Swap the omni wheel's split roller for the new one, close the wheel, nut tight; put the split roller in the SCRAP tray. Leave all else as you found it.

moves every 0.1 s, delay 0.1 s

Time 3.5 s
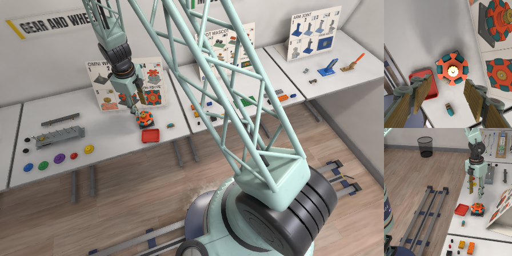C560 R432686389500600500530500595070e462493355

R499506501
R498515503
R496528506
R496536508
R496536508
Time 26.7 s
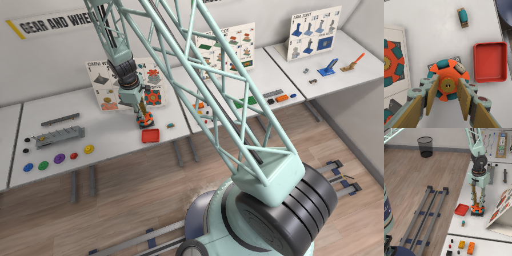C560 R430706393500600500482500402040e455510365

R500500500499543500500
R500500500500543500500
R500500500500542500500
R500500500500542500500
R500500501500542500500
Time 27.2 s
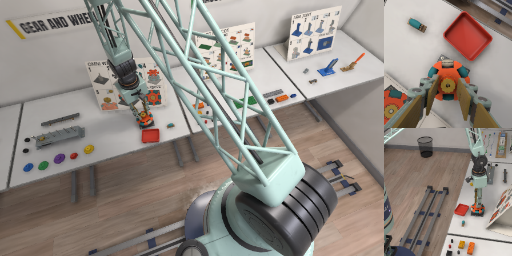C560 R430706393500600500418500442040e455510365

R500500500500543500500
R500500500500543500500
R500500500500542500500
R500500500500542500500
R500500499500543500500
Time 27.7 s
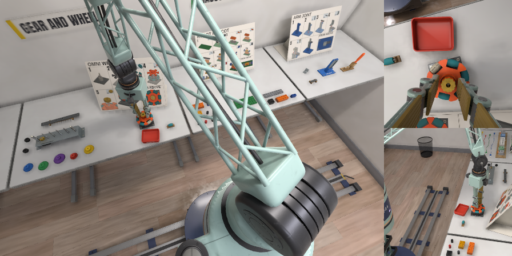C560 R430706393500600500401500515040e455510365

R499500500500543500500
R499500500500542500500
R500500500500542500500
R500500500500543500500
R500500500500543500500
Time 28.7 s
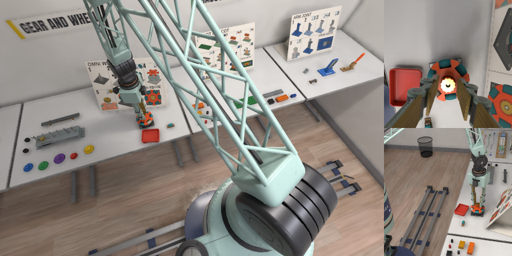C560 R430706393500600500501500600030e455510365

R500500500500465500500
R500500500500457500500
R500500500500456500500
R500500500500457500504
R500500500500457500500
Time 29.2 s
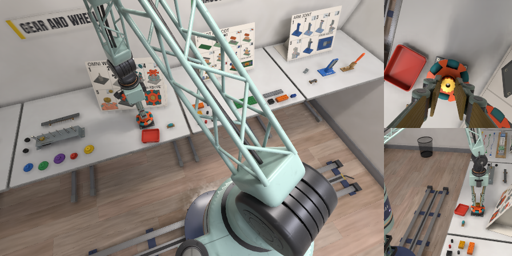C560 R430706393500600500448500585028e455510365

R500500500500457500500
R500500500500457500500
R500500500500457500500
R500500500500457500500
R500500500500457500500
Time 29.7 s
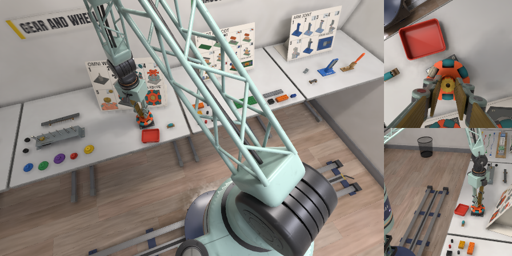C560 R430706393500600500403500524029e455510365

R500500500500457500500
R500500500500457500500
R500500500500457500500
R500500500500457500500
R500500500500458500500
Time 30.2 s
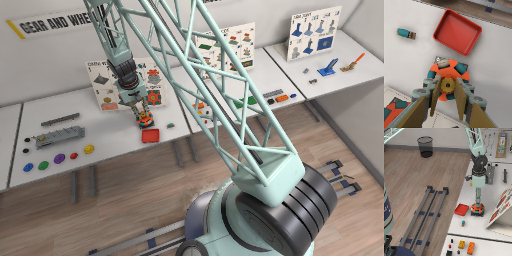C560 R430706393500600500414500449029e455510365

R500500500500458500500
R500500500500457500500
R500500500500457500500
R500500500500457500500
R500500500500457500500
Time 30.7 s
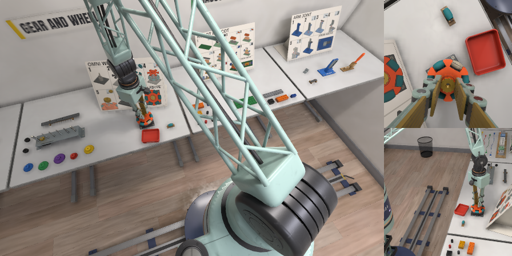C560 R430706393500600500481500402029e455510365

R500500500500457500500
R500500500500457500500
R500500500500457500500
R500500500500457500500
R500500500500458500500
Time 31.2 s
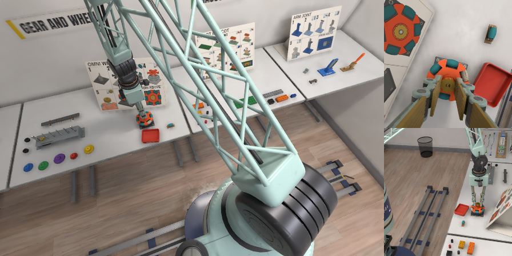C560 R430706393500600500549500413029e455510365

R500500500500457500500
R500500500501457500500
R500500500500457500500
R500500500500458500500
R500500500500457500500
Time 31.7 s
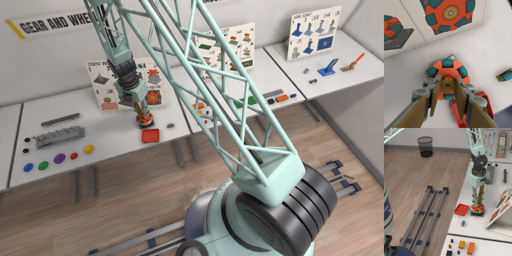C560 R430706393500600500598500479029e455510365

R500500500500457500500
R500500500500457500500
R500500500500465500500
R500500500501481500500
hold
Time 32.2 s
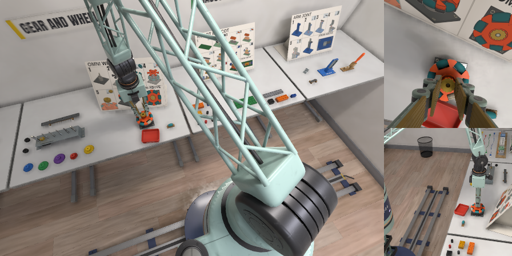C560 R430706393500600500589500546029e455510365

R500500500499500500500
hold
hold
hold
R500500500500501500511
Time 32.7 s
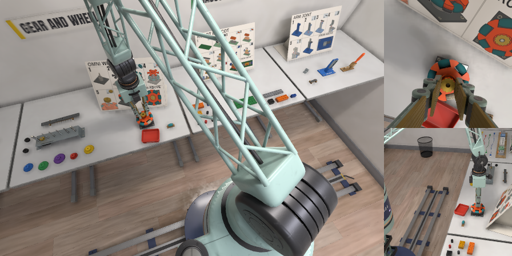C560 R430706393500600500588500547029e455510365

R500500500500504500500
R500500500500518500500
R500500500500534500500
R500500500499542500500
R500500500500543500500
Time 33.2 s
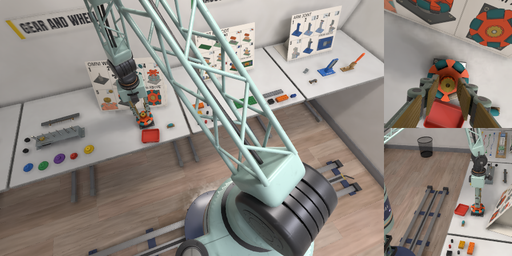C560 R430706393500600500597500524040e455510365

R500500500500542500500
R500500500500542500500
R500500500500542500500
R500500500500543500500
R500500500500543500500
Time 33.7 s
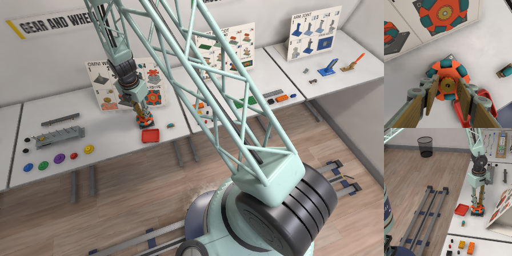C560 R430706393500600500587500450040e455510365

R500500500500543500500
R500500500500542500500
R500500500500542500500
R500500500500542500500
R500500500499543500500
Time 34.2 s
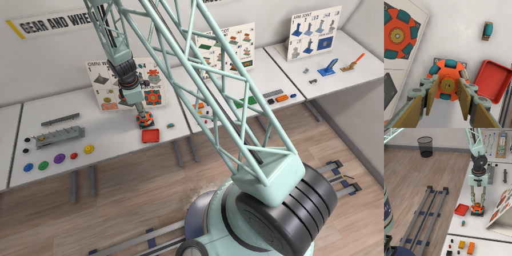C560 R430706393500600500527500404040e455510365

R500500500499543500500
R500500500500542500500
R500500500500542500500
R500500500500543500500
R500500501500543500500
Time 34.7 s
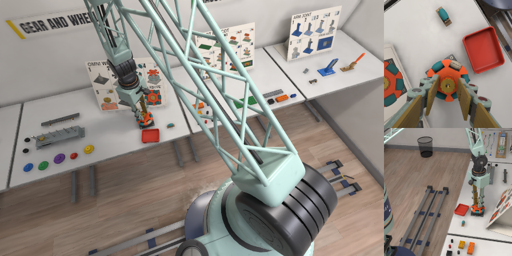C560 R430706393500600500453500412040e455510365

R500500500500543500500
R499500500500542500500
R500500500500542500500
R500500500500542500500
R500500500500543500500
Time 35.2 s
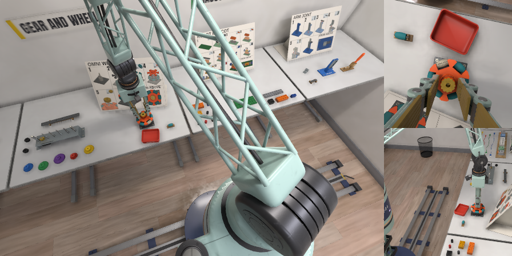C560 R430706393500600500403500477040e455510365

R500500500500542500500
R500500500500542500500
R500500500500543500500
R500500500500543500500
R500500500500543500500
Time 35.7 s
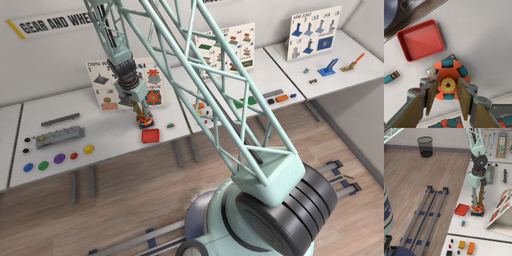C560 R430706393500600500414500551040e455510365

R500500500500542500500
R500500500500542500500
R500500500500543500500
R500500500500542500500
R500500500500538500482
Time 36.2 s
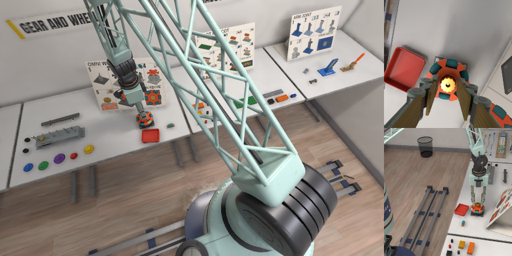C560 R430706393500600500466500594040e455510365

R500500500500523500500
R500500500500504500500
R500500500500481500500
R500500500500465500500
R500500500500457501500
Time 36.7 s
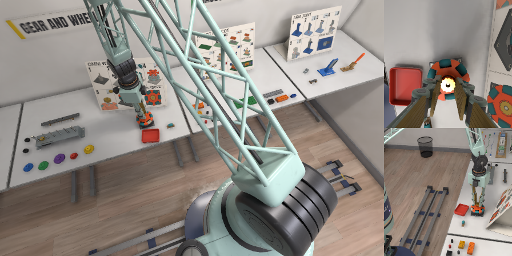C560 R430706393500600500491500600029e455510365

R500500500500456500500
R500500500500457500504
R500500500501457499500
R500500500500456501500
R500500499499457501500
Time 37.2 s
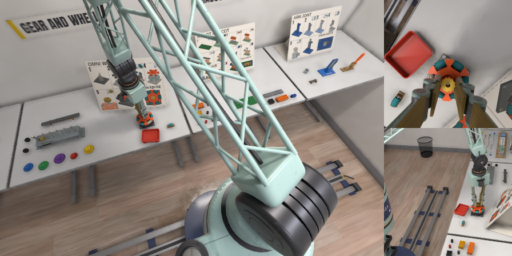C560 R430706393501600501424500565029e455510364

R500500500500457500500
R500500500502457499500
R500500500501456500500
R500500499499456500500
R500500500499457500500
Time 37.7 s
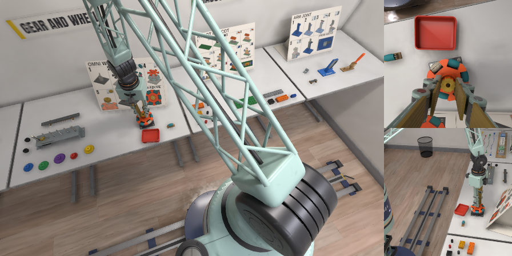C560 R430706393500600501400500494029e455510365

R500500500501457500500
R500500500501457500500
R500500500500457500500
R500500500500457500500
R500500500501457500500
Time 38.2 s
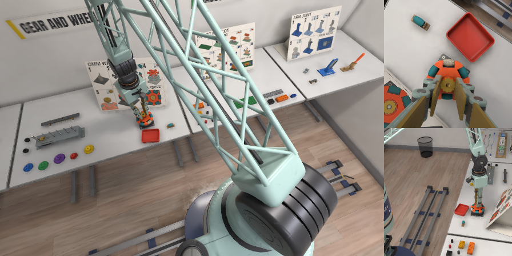C560 R430706393499600500433499426029e455510365

R500500500501457500500
R500500500500457500500
R500500500500457499500
R500500500501457500500
R500500500500457500500
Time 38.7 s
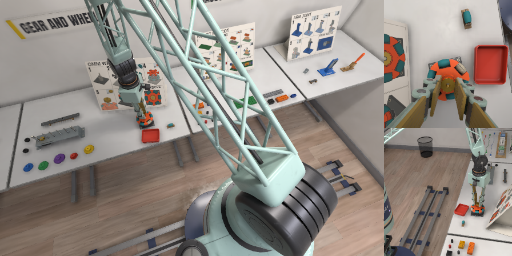C560 R430706393501600500512500401029e455510365

R500500500500457501500
R500500500501457500500
R501500500501457500500
R500500500500457500500
R500500500500457500500
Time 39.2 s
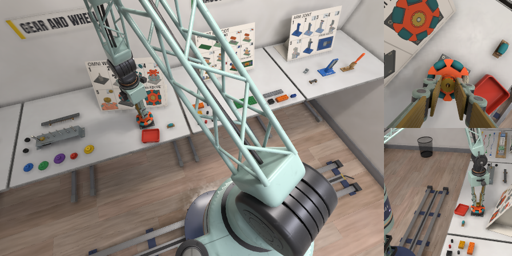C560 R430706393500600500573500432029e455509365

R500500500500457500500
R500500500500457500500
R500500500500458500500
R500500500500458500500
R500500500500457500500
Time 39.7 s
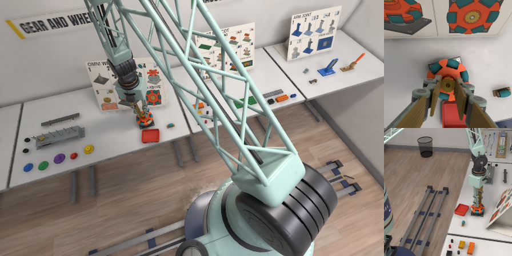C560 R430706393500600500600500510028e455510365

R500499500500465500500
R500497500500481500500
R500496500
hold
hold
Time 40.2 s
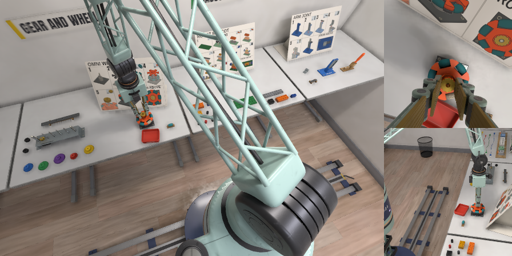C560 R430705393500600500588500548028e455509364

hold
R500497500
R501494501
R505492503500501500500
R510494506500503500500
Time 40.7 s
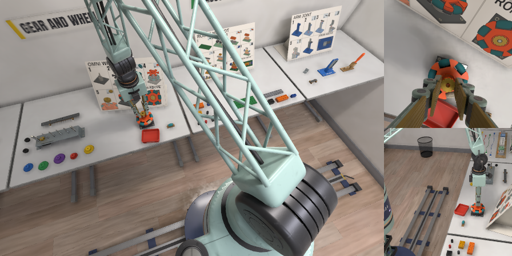C560 R430703394500600500588500547028e456507364

R520500511500505500500
R528506515500507500500
R532510517500508500500
R532511518500508500500
R531513517500508499500
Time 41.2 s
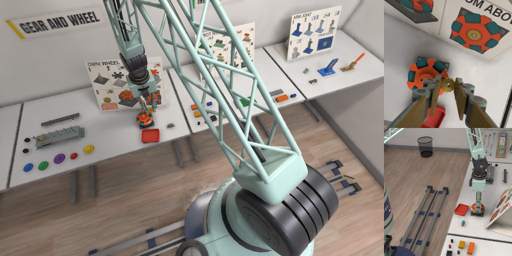C560 R442705400499600500593501538028e463508370

R529516516500508499500
R524521514501506499500
R518526510501504499500
R510528506
R505525503
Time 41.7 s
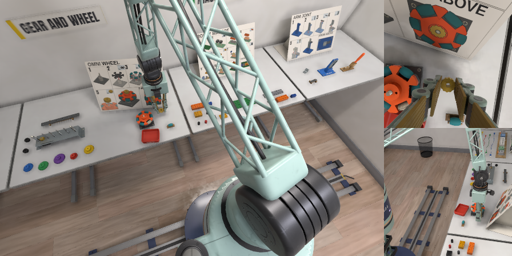C560 R454716407500600499596501527028e471516381

R502518501
R501512500501500500517
R500506500
hold
hold
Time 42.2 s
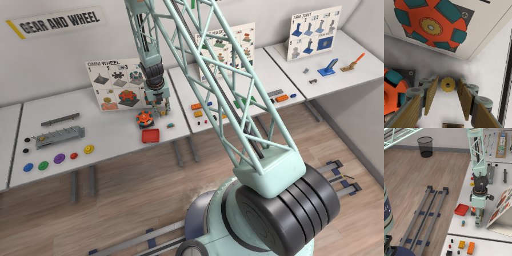C560 R455723407500600500596500528046e469523385

hold
hold
R500488500
R499476499
R495466497502500501500
R492467494503500501500
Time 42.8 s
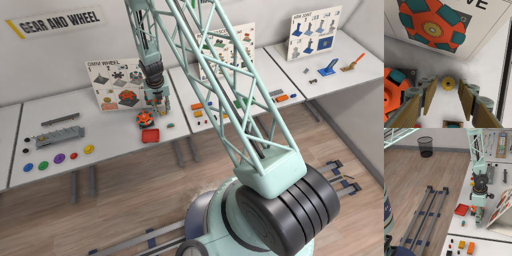C560 R455718407500600500596500528046e470519383

R492476495505499501500
R492486496506498501500
R491494496505498502500
R491494494503499501500
R490494494502500501500
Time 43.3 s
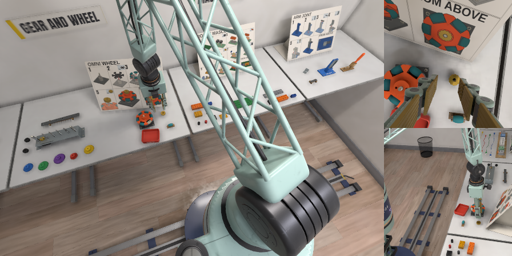C560 R450707405496600509596501530046e469507374

R488496492502500500500
R486496490502500500500
R484496489
R482496489502500501500
R483496489502499501500
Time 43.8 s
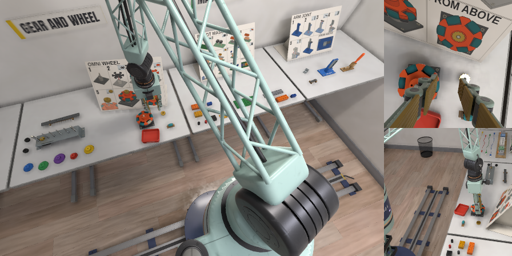C560 R444704401496599511595500530046e464506369

R485496490503499501500
R487498491
R491499493503500501500
R493498494503500501500
R493498495503500502500
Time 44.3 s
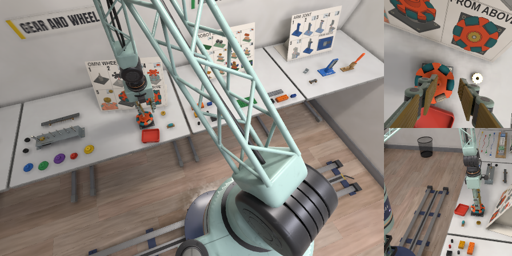C560 R436703396496599514595500531046e458504363

R493499496504499502500
R494499497505499502500
R494499497506499503500
R493498496507499504500
R492499496509498505500
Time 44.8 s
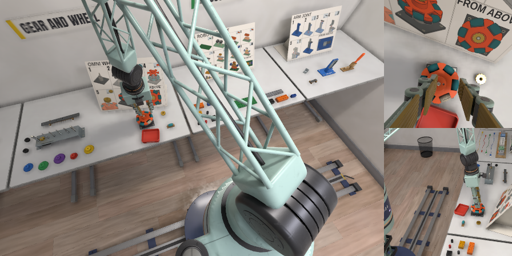C560 R434702395495598519595499531046e456504360

R488500495515496507500
R485503493520495508500
R484510493517496508500
R490518494
R499519500
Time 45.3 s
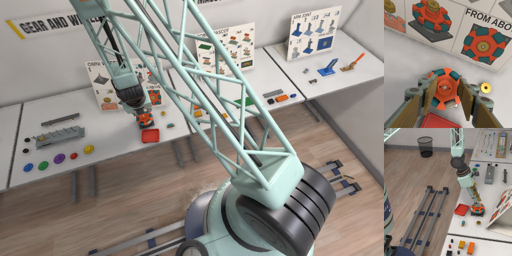C560 R430704393485591538593500536046e446511357

R500514501
R501506500
hold
hold
R500500500
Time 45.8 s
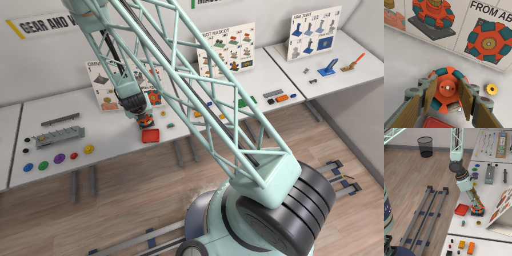C560 R430709393485591539593500536046e444515359

hold
hold
R500499500
R500498500500500500478
R500497500
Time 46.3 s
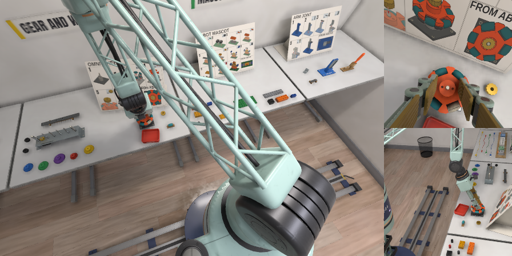C560 R430709393485591539593500536046e444514359

R500497500
R500497500
R500497500
R500497500
R500498500
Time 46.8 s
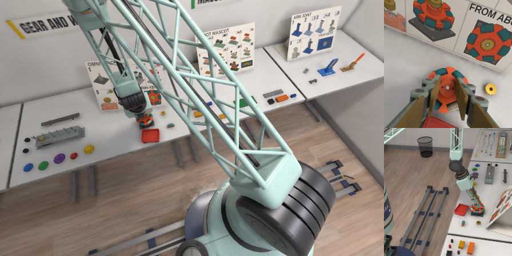C560 R430708393485591539593500536033e445513358

R500498500
R500498500
R500496500
R500493500
R500490500
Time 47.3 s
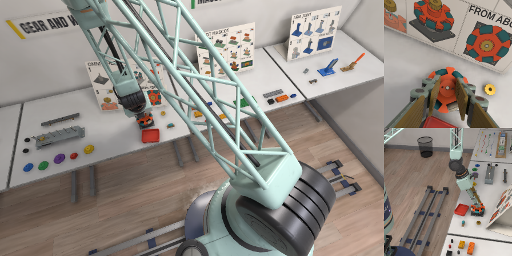C560 R430706393485591539593500536033e445512357

R500488500
R500487500
R500488500
R500491500
R500494500
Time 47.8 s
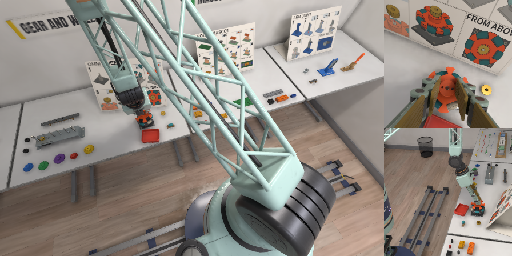C560 R430700393485591539593500536033e448506355

hold
R500499500
hold
hold
R489499499
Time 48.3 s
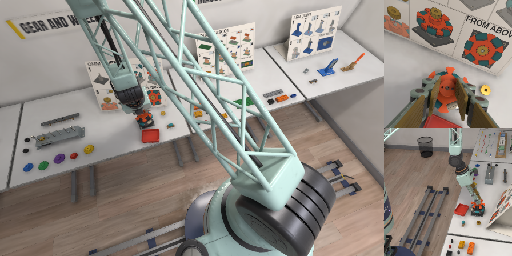C560 R430699393485591539593500536033e449505354

R476499499
R461499498
R452498498
R446498498
R446499498
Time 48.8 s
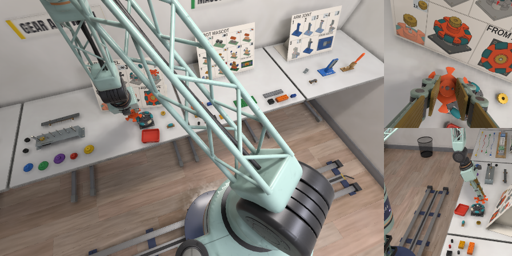C560 R410699392486591539593499536033e440506346

R449507498
R455516498
R470529500
R485536501
R495534501
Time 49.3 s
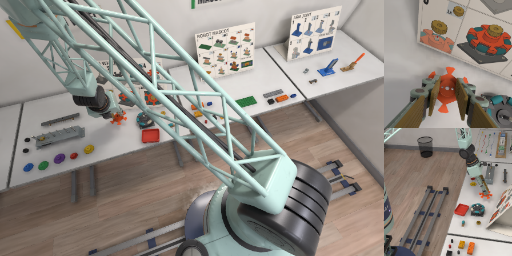C560 R392709391486591539593499536033e428518342

R499527501
R501517500
R501512500500499501519
R501506500
R501502500500500500500
